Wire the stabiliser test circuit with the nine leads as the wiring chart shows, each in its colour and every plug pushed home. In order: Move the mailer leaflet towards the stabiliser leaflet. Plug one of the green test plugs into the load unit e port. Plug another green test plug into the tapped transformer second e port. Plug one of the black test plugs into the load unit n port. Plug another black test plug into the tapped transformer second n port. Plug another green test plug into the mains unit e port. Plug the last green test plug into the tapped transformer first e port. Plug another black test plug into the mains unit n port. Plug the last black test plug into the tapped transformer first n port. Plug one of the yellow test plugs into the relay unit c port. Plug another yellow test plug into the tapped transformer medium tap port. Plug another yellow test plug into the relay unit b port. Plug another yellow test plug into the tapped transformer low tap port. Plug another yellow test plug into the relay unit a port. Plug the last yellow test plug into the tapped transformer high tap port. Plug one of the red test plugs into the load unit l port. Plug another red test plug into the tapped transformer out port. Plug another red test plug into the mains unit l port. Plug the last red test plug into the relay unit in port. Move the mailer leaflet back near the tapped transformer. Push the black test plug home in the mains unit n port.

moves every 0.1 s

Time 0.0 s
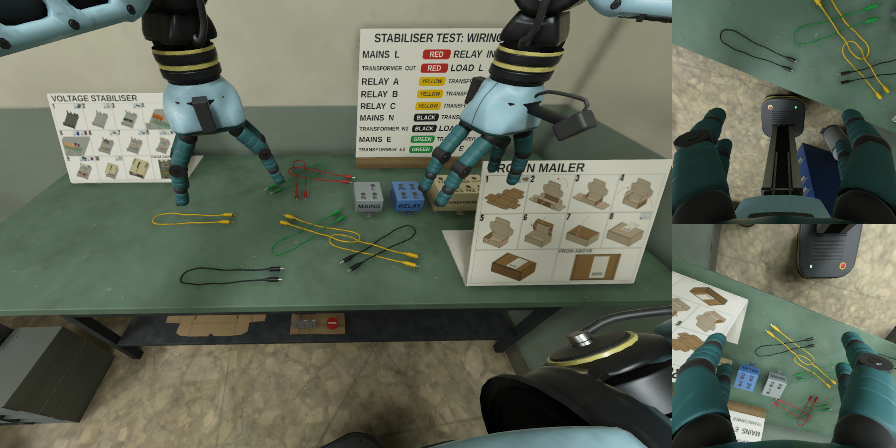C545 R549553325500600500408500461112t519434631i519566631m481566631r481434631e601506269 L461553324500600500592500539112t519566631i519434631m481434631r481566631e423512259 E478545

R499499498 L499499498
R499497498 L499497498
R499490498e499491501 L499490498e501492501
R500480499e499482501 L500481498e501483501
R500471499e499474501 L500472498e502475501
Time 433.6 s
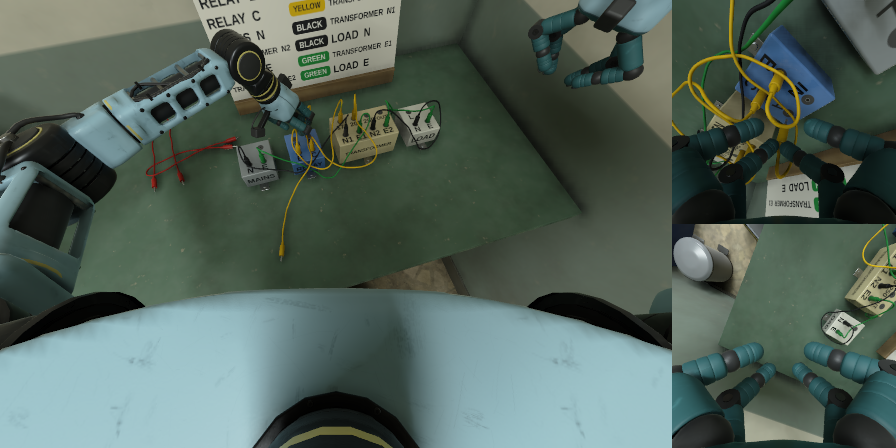C568 R582565335500600500426500567033t519476609i519524609m481517631r481483631e617542275 L476621363533592521417518552032t519524609i519476609m481487631r481503626e408568293 E500568

hold
L499501499
hold
hold
hold
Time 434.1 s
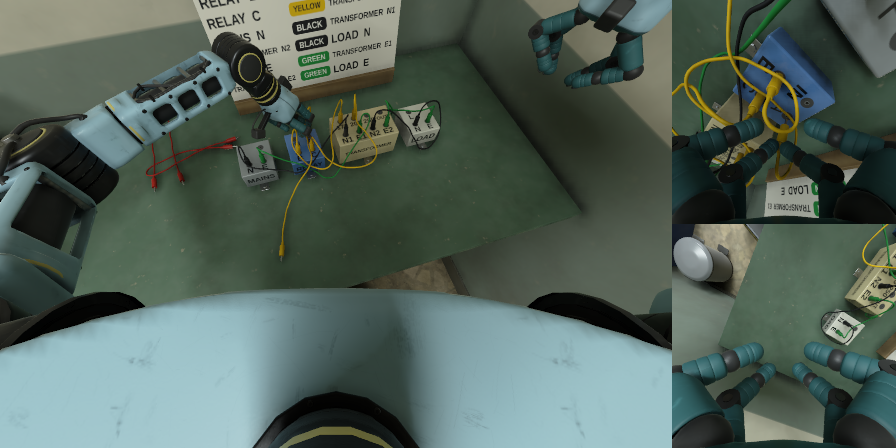C568 R582565335500600500426500567033t519476609i519524609m481517631r481483631e617542275 L476622363533592520417519552032t519524609i519476609m481487631r481503626e409568293 E500568

L499501499499500499500
L499502499
L499504499
L500504499
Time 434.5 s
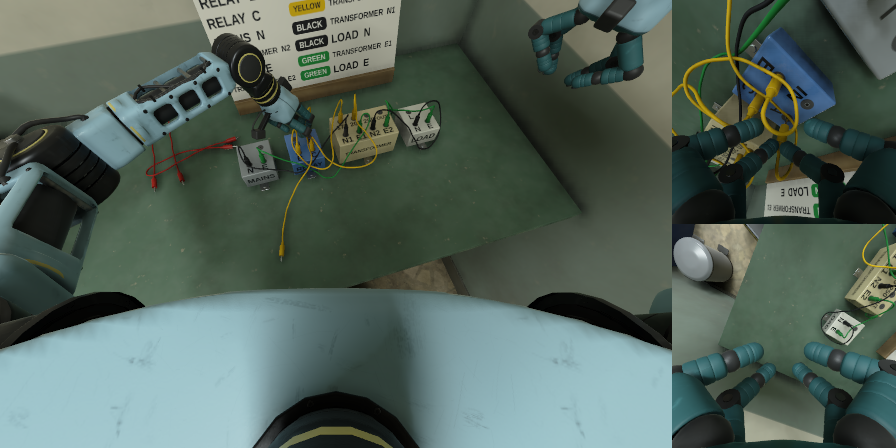C568 R582565335500600500426500567033t519476609i519524609m481517631r481483631e617542275 L476623363534592519417520552032t519524609i519476609m481487631r481503626e409568293 E500568

L500505499
L500505499
L499504498
L499503498
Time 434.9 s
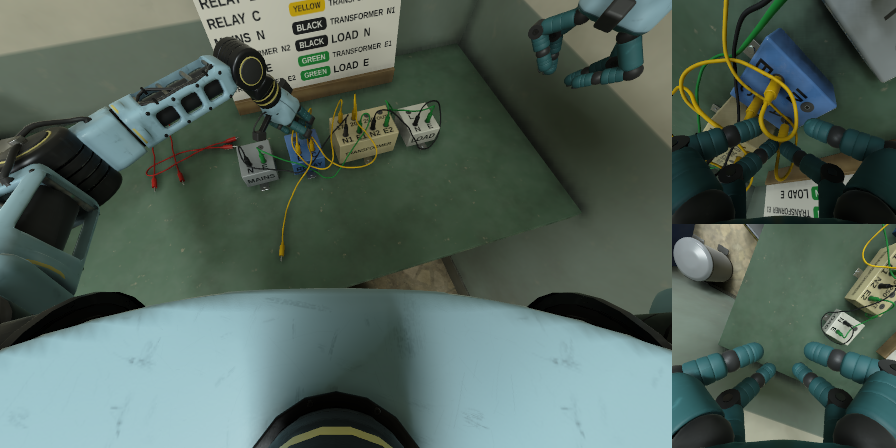C568 R582565335500600500426500567033t519476609i519524609m481517631r481483631e617542275 L476624363534592519417520552032t519524609i519476609m481487631r481503626e409569293 E500568

hold
hold
hold
L500505499
L500508499
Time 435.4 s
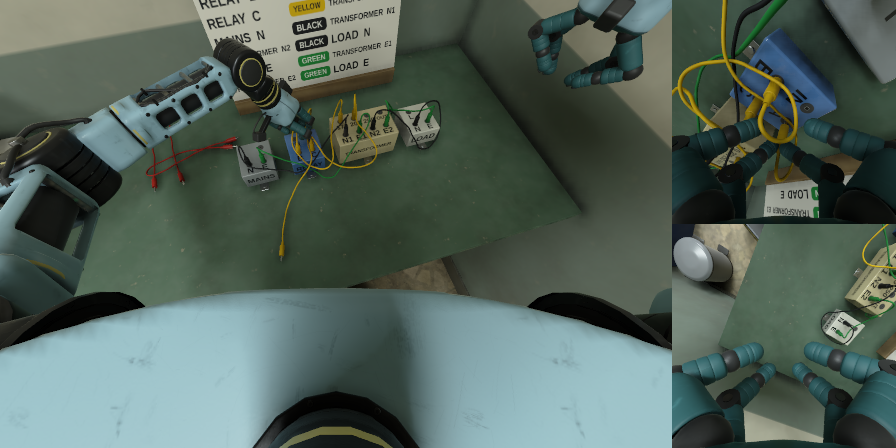C568 R582565335500600500426500567033t519476609i519524609m481517631r481483631e617542275 L476624363534592520417520552032t519524609i519476609m481487631r481503626e409569293 E500568

L500511499
L500511499
L500512499
L500513499
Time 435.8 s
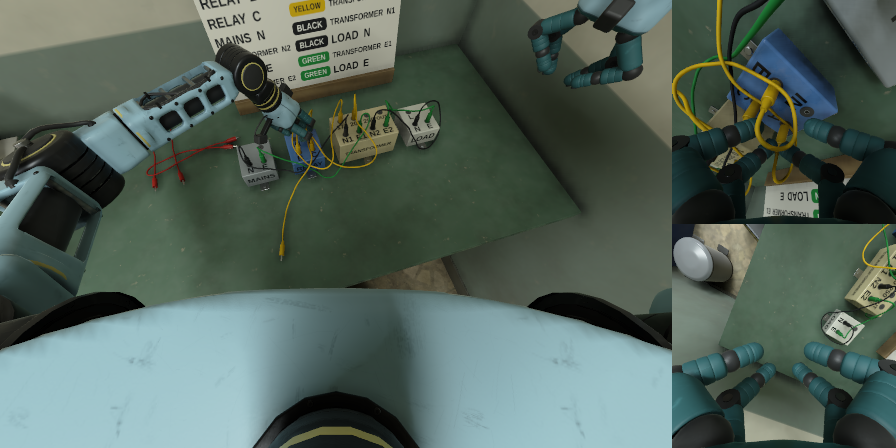C567 R582565336500600500426500567033t519476609i519524609m481517631r481483631e617543276 L476626364535591520417520552032t519524609i519476609m481485631r481502625e410570293 E500568

L501514499
L501514500
L501515500
hold
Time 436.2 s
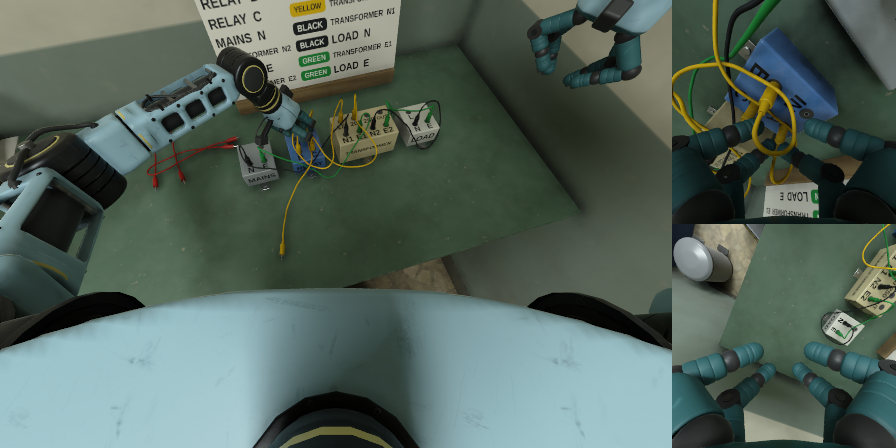C567 R582565336500600500426500567033t519476609i519524609m481517631r481483631e617543277 L477627365536591521417520552032t519524609i519476609m481484631r481501624e410571294 E500568

L500513500
L500513500
L499513500
L499513499
L499512498
hold
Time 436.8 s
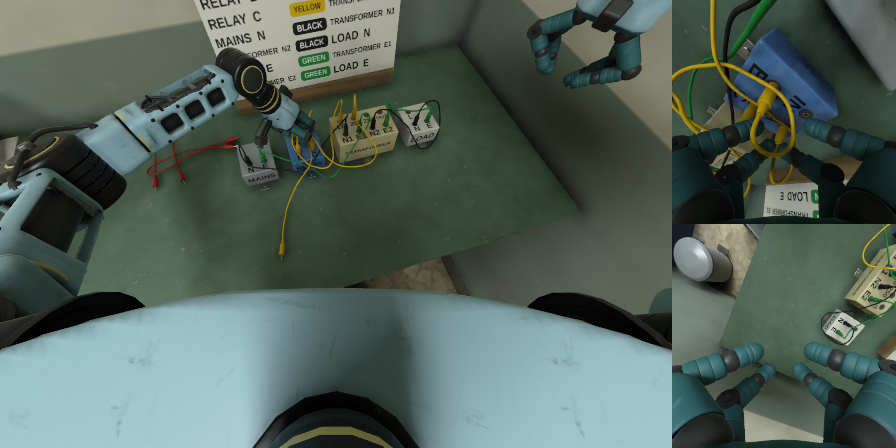C567 R582565336500600500426500567033t519476609i519524609m481517631r481483631e616543277 L476627365536591521417521552032t519524609i519476609m481484631r481500624e410571294 E500568

L500508498
L500504498
hold
L500504499
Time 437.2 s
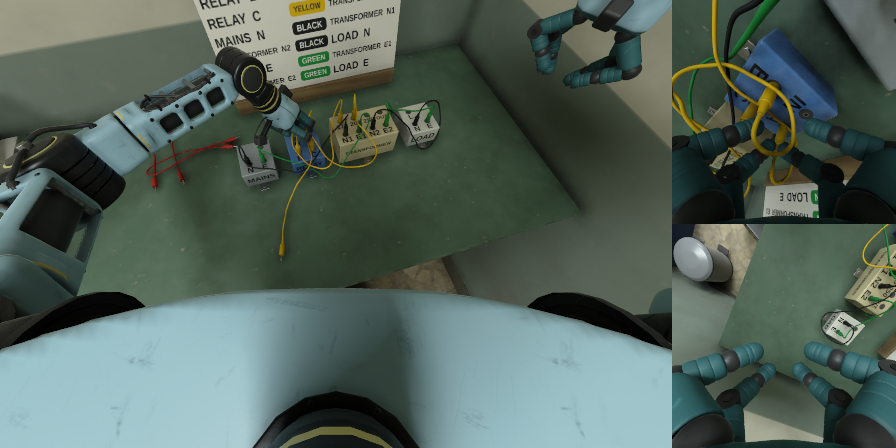C567 R582565336500600500426500567033t519476609i519524609m481517631r481483631e616543276 L476627364535591520417520552032t519524609i519476609m481484631r481501624e409571293 E500568

hold
hold
L500501498
L500498499
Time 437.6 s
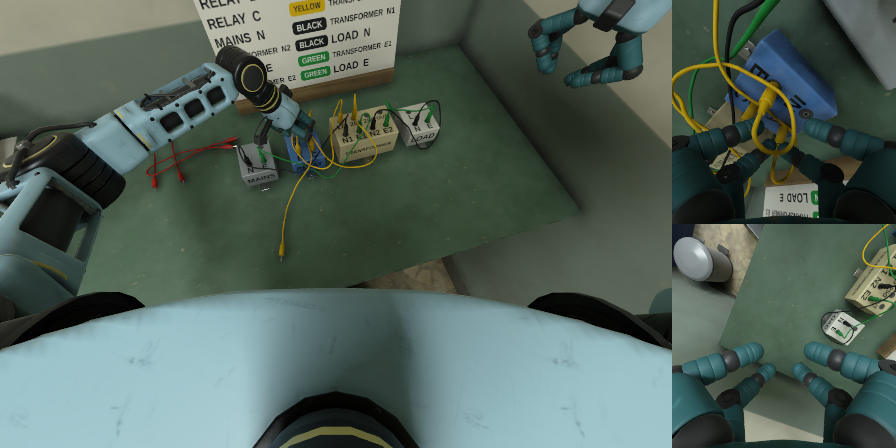C567 R582565336500600500426500567033t519476609i519524609m481517631r481483631e617542276 L476627364535592520417520552032t519524609i519476609m481484631r481501625e410570293 E500568

L500495499
L500493499
L500492498r500487492
L500490499m500516494r500486492
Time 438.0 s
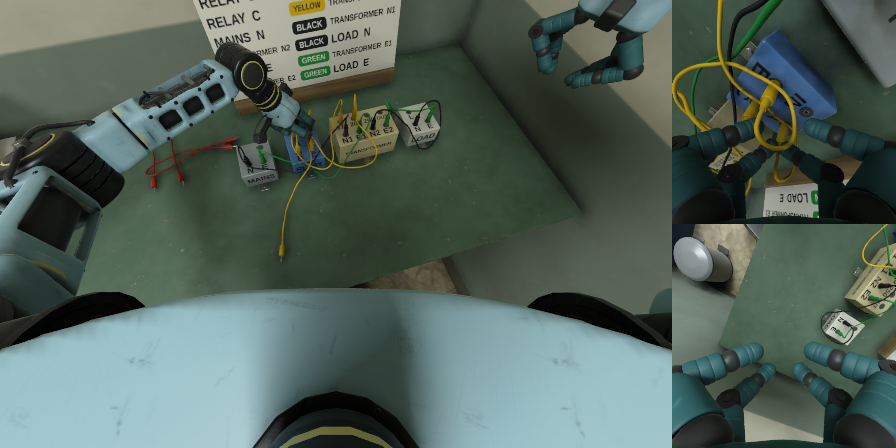C568 R582565335500600500426500567033t519476609i519524609m481517631r481483631e617542275 L476626363534592519417520552032t519524609i519476609m481486631r481502626e410570292 E500568

L500488499m500515494r500485491
L500487499r500487492
L500486500
L500487500
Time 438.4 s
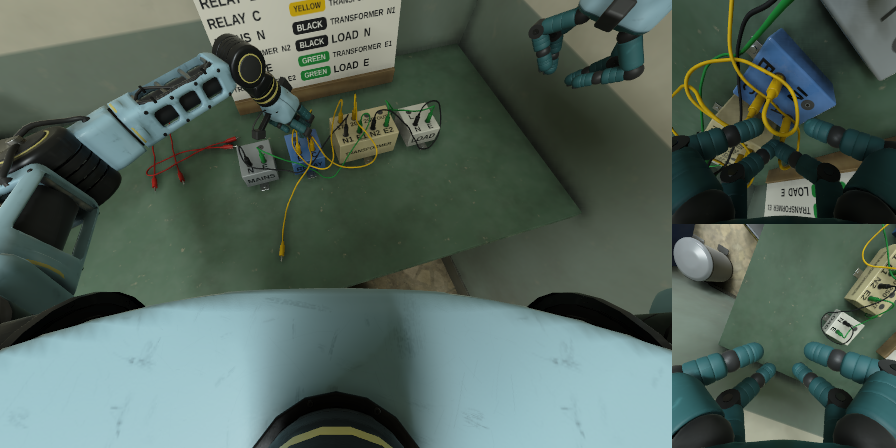C568 R582565335500600500426500567033t519476609i519524609m481517631r481483631e617542275 L476622363534592519417520552032t519524609i519476609m481490630r481497624e409569293 E500568

L499490499e499493502
hold
L499497498
hold
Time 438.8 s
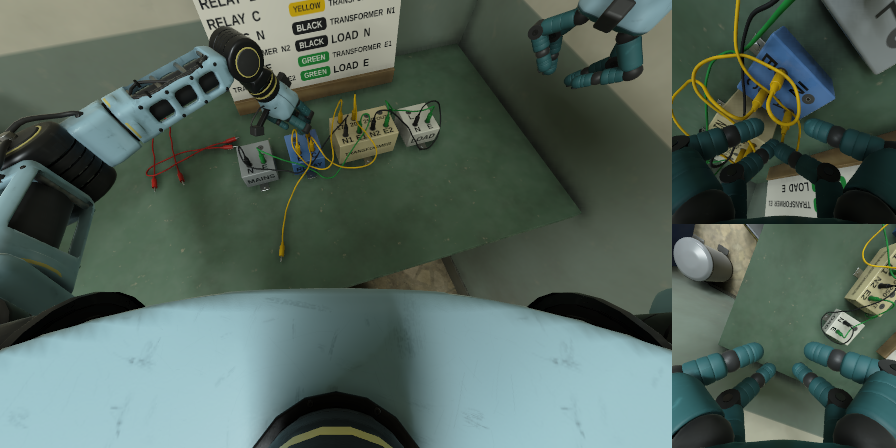C568 R582565335500600500426500567033t519476609i519524609m481517631r481483631e617542275 L476620363534592519417520552032t519524609i519476609m481489631r481497623e409567293 E500568

hold
Lm500504498r500500501
Lm500495500r500517507
hold
Lr500516506
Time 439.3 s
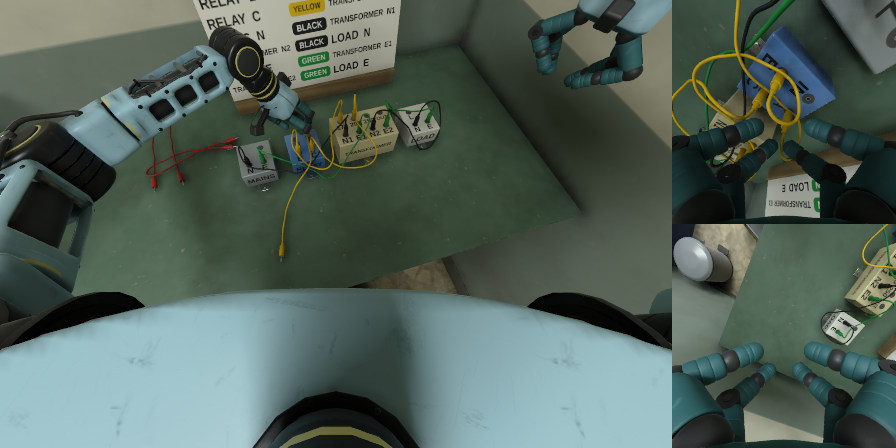C568 R582565335500600500426500567033t519476609i519524609m481517631r481483631e617542275 L476620363534592519417520552032t519524609i519476609m481485631r481509629e409567293 E500568

Lr500510503
hold
hold
hold
hold
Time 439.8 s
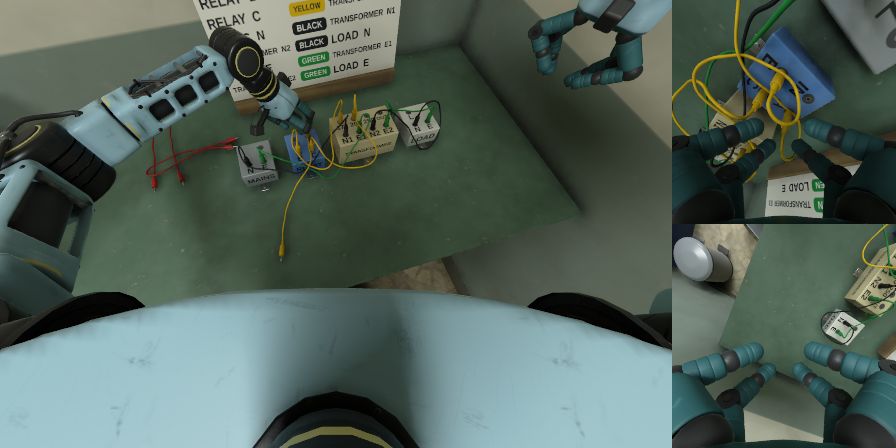C568 R582565335500600500426500567033t519476609i519524609m481517631r481483631e617542275 L476620363534592519417520552032t519524609i519476609m481484631r481516631e409567293 E500568

L502517498506500509500
L504531497511500517500
L505531496511500517500
hold
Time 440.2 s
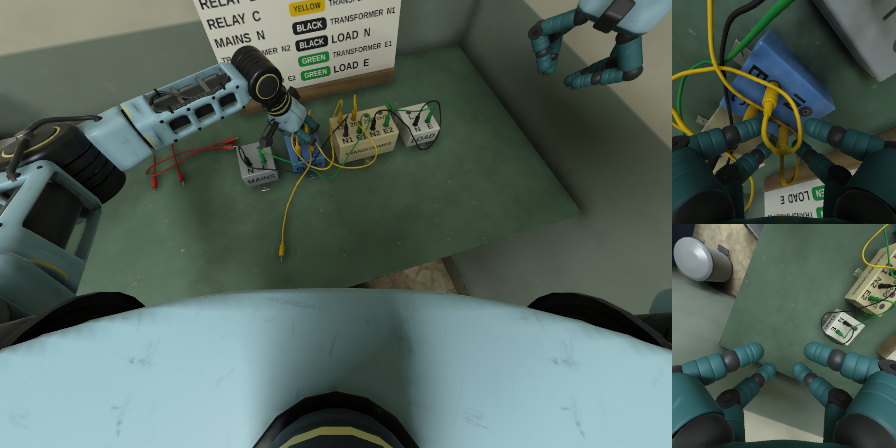C568 R582565335500600500426500567033t519476609i519524609m481517631r481483631e617542275 L477627363523594526415506553032t519524609i519476609m481484631r481516631e411568294 E500568

hold
hold
L499500499
hold
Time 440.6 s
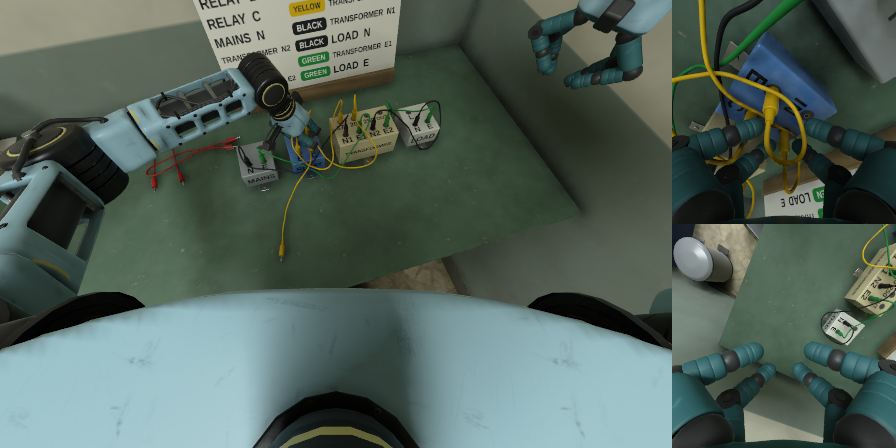C568 R582565335500600500426500567033t519476609i519524609m481517631r481483631e617542275 L477629363519594529415500553032t519524609i519476609m481484631r481516631e412569294 E500568

hold
hold
Lm500516494r500484494
Lm500517493r500483493
Lm500517493r500483493
Lm500516492r500484492
hold
Lr500484492
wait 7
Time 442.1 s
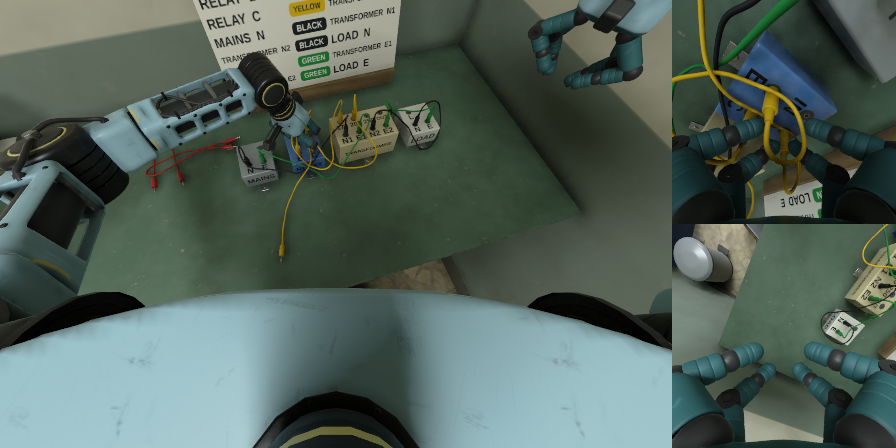C568 R582565335500600500426500567033t519476609i519524609m481517631r481483631e617542275 L477629363519594529415500553032t519524609i519476609m481489629r481511629e412569294 E500568

L498496498
L498494498
L499492499
L499490499
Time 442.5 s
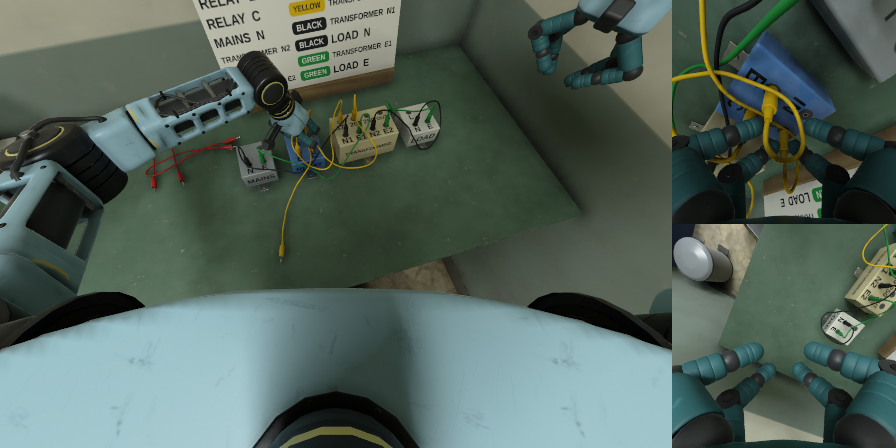C568 R582565335500600500426500567033t519476609i519524609m481517631r481483631e617542274 L477628363518594529415500553032t519524609i519476609m481489629r481511629e411568294 E500568

L499487499
L499488498
L499488498
L499488499
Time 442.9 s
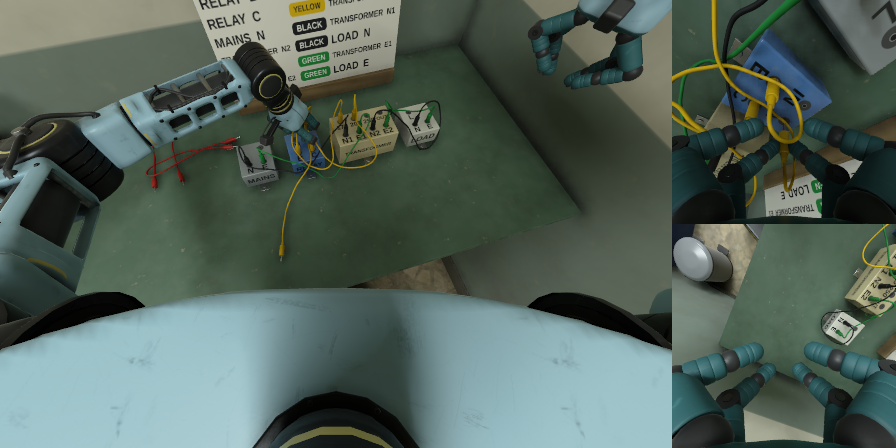C568 R582565335500600500426500567033t519476609i519524609m481517631r481483631e617543275 L477624363519594529415500553032t519524609i519476609m481489629r481511629e411567294 E500568

hold
L499494499
hold
hold
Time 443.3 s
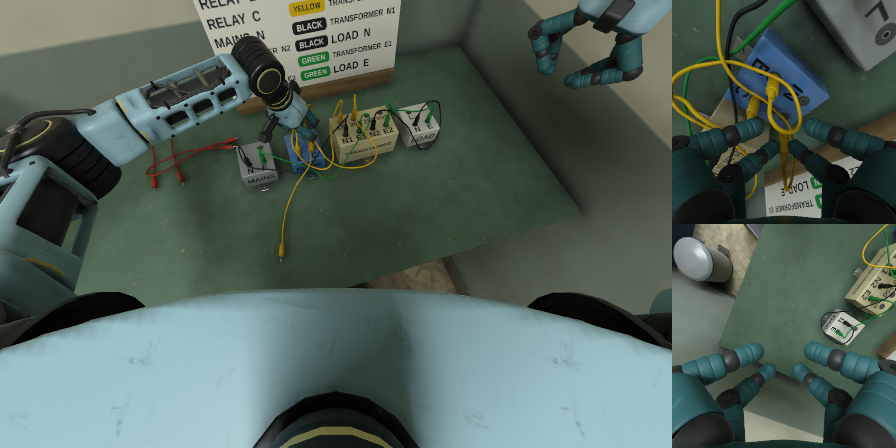C568 R582565335500600500426500567033t519476609i519524609m481517631r481483631e617542275 L477622363519594529415500553032t519524609i519476609m481489629r481511629e410566294 E500568

hold
hold
L500490499500501500500
L500478500500502500500
L502460501501508500500
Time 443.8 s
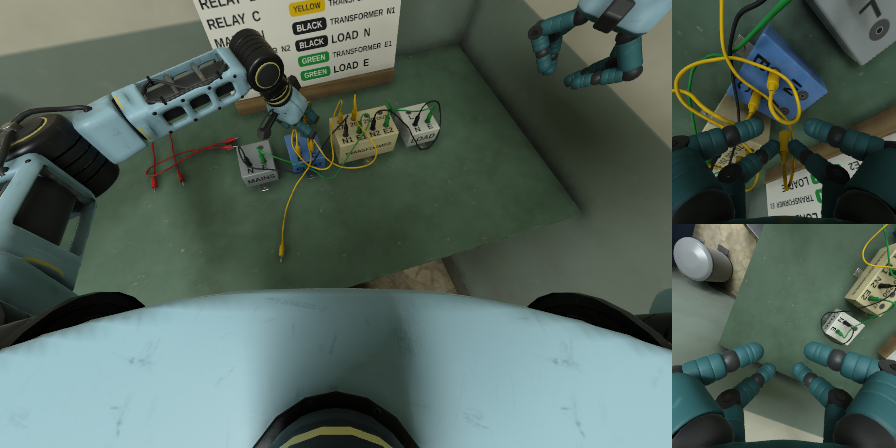C568 R582565335500600500426500567033t519476609i519524609m481517631r481483631e617542275 L477620363519594529416500554032t519524609i519476609m481489629r481511629e410565295 E500568

L504449503501516500500
L507451507501528500500
L510462510501539500500
L513477513501546499500
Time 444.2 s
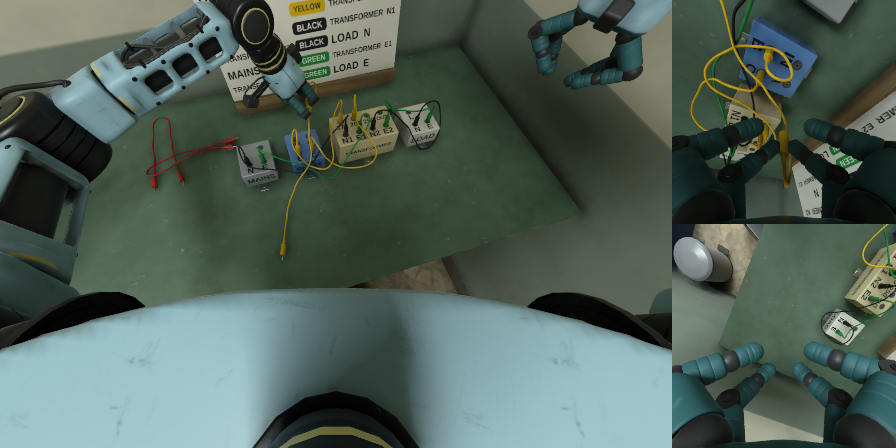C568 R582565335500600500426500567033t519476609i519524609m481517631r481483631e617542275 L479605365525594524432500573032t519524609i519476609m481489629r481511629e412560297 E500568

L513490514501549498500
L510506514501549498500
L504521511502546498500
L492537503502534499500
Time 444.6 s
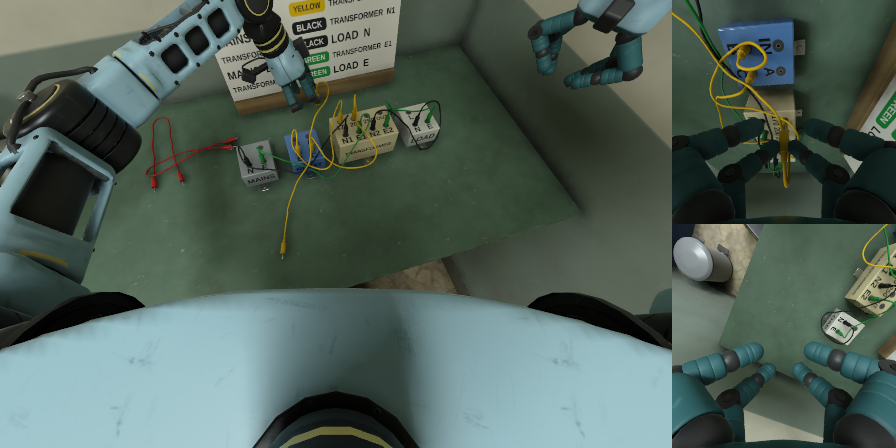C568 R582565335500600500426500567033t519476609i519524609m481517631r481483631e617542275 L483607369536593506483500599032t519524609i519476609m481489629r481511629e421559301 E500568

L480547495502520499500e498516495
L475546490
L476537490
L483524492
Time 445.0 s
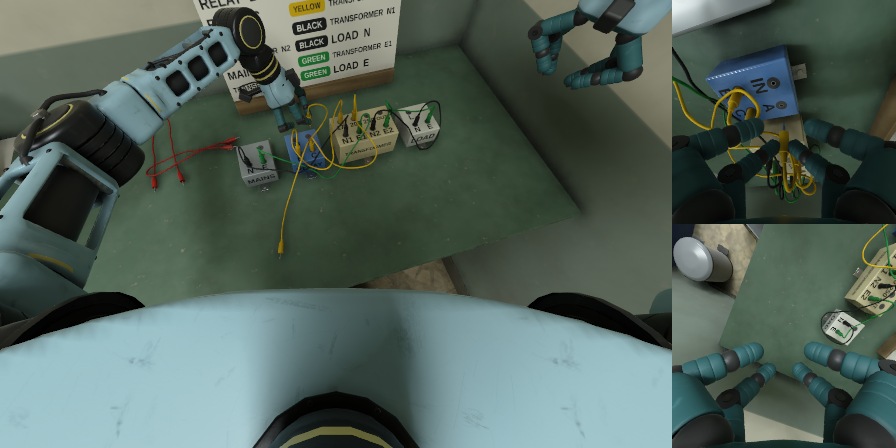C568 R582565335500600500426500567033t519476609i519524609m481517631r481483631e617542275 L476620367537593503495499600032t519524609i519476609m481489629r481511629e419564299 E500568

hold
hold
hold
hold
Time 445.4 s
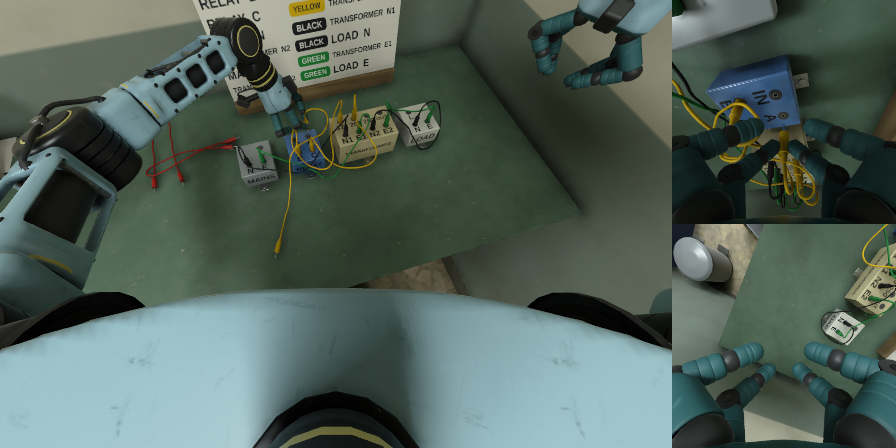C568 R582565335500600500426500567033t519476609i519524609m481517631r481483631e617543275 L475622367537593503495499600032t519524609i519476609m481489629r481511629e417566298 E500568

hold
hold
hold
hold
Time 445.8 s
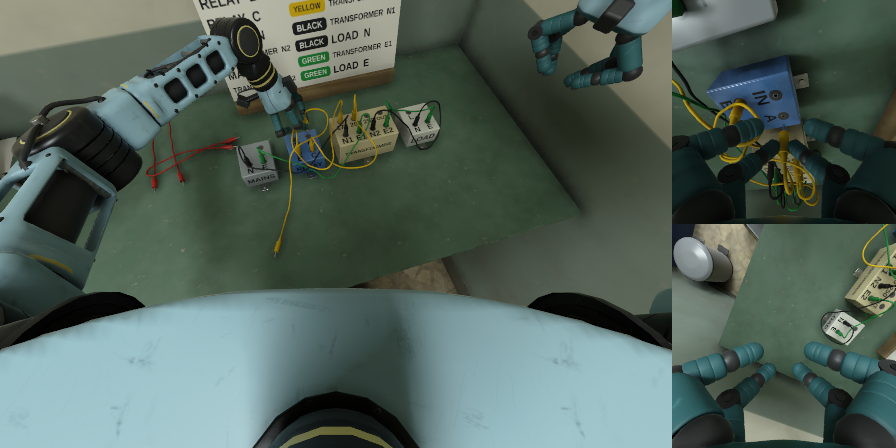C568 R582565335500600500426500567033t519476609i519524609m481517631r481483631e617543275 L475623367537593503495499600032t519524609i519476609m481489629r481511629e417566298 E500568

hold
L500503499499501497500
L499506499499500494500
L499508499
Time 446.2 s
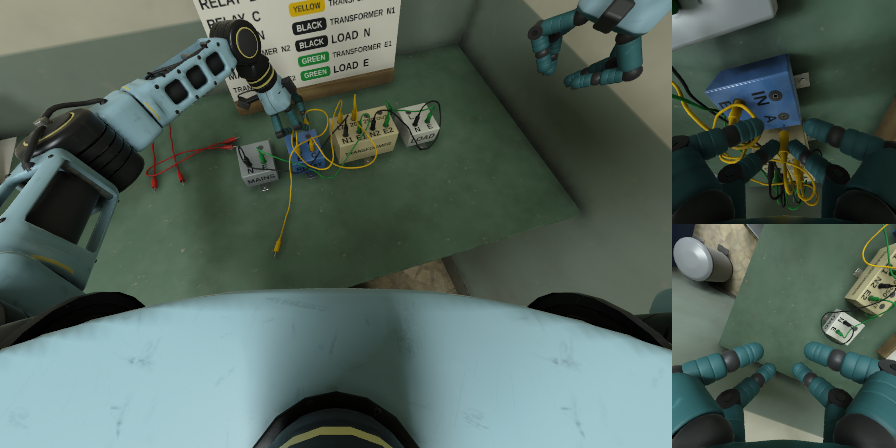C568 R582565335500600500426500567033t519476609i519524609m481517631r481483631e617542275 L475624367540592502495500600032t519524609i519476609m481489629r481511629e418566298 E500568

L499508498500500496500
hold
hold
hold
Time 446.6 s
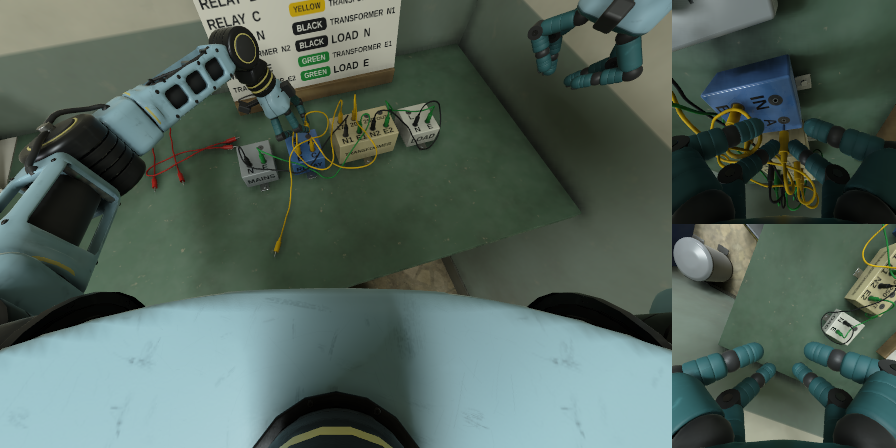C568 R582565335500600500426500567033t519476609i519524609m481517631r481483631e617542275 L475625367542591502495500600032t519524609i519476609m481489629r481511629e417568297 E500568

hold
L500499499499500504500
L500499499499500508500
L500500499499500508500
L500501499
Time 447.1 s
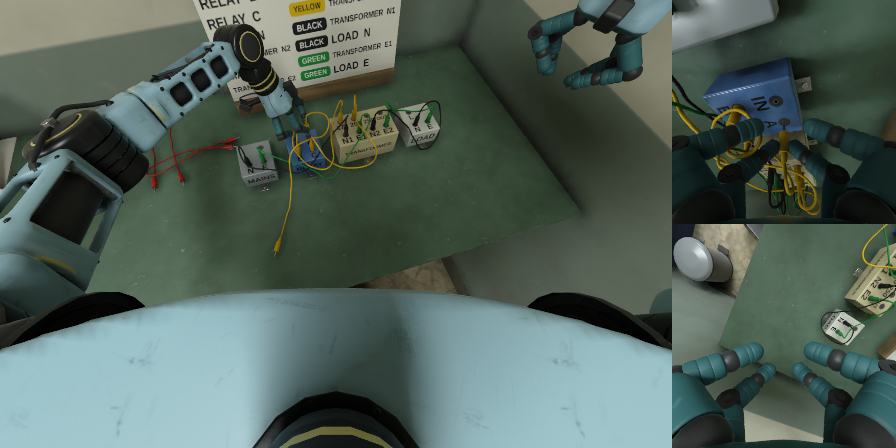C568 R582565335500600500426500567033t519476609i519524609m481517631r481483631e617542275 L475626367537593501495501600032t519524609i519476609m481489629r481511629e419567298 E500568

L499503499
L499504498
L499505498
L499504498
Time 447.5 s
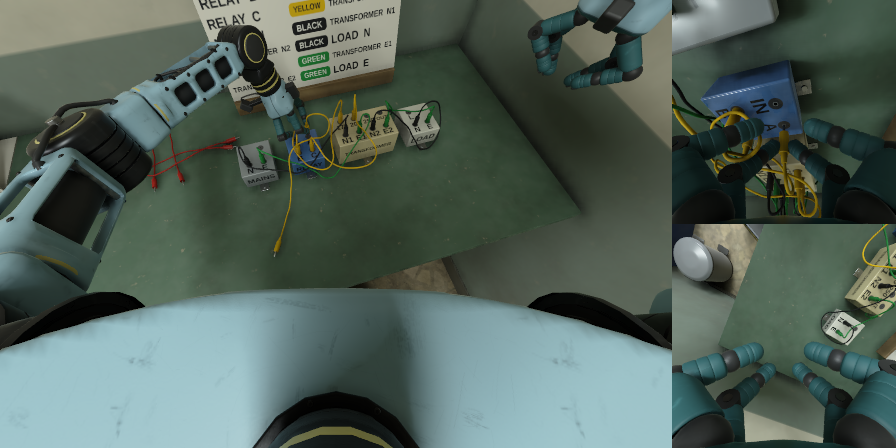C568 R582565335500600500426500567033t519476609i519524609m481517631r481483631e617542275 L475627367535594501495501600032t519524609i519476609m481489629r481511629e420567298 E500568

L499503498
hold
hold
L499501499
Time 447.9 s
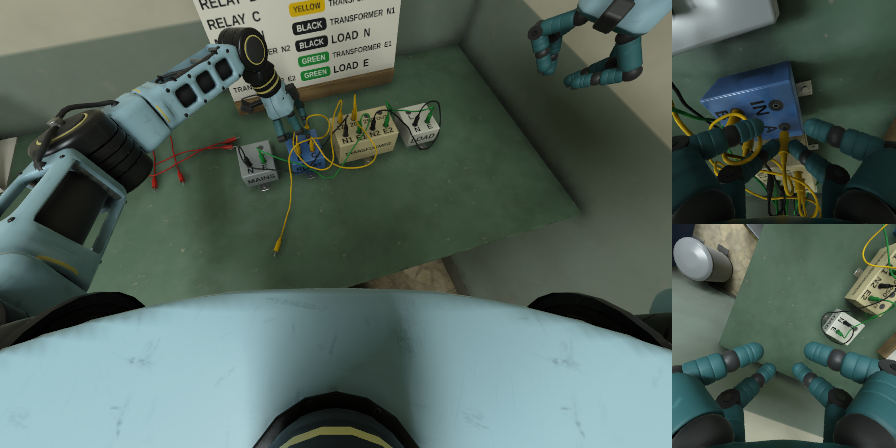C568 R582565335500600500426500567033t519476609i519524609m481517631r481483631e617543275 L475627367535594501495501600032t519524609i519476609m481489629r481511629e420567298 E500568

hold
hold
L499503499
L499504499
